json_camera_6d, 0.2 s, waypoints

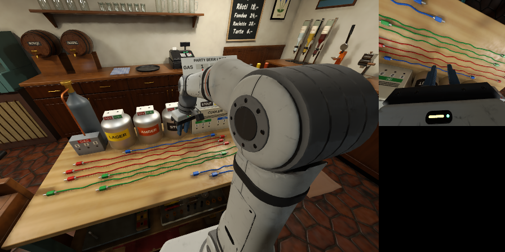R -31 24 620, -14 74 65, -76 34 -55, 27. Base. Camera 1396, 0 -80 -60
{"arm": {"position": [-0.031, 0.024, 0.620], "rotation": [0.630, 0.577, -0.520, -0.763, 0.336, -0.551], "gripper": 0.027}, "base": [0.000, 0.000, 0.000]}

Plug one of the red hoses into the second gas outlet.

{"arm": {"position": [-0.097, 0.043, 0.617], "rotation": [0.725, 0.565, -0.393, -0.657, 0.396, -0.642], "gripper": 0.027}, "base": [0.000, 0.000, 0.000]}
